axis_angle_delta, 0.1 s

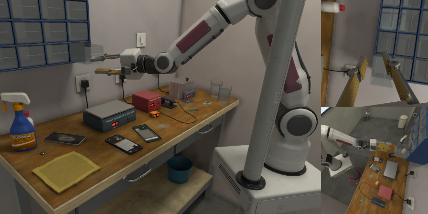R 333 635 1163, 53 83 -14, -17 27 95, 38. Camera -583 601 1354, 90 -22 -37, -21 -98 5

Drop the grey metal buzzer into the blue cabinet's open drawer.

position: -1.9 2.2 -2.3; rotation: -0.75 -0.36 0.55 12.7
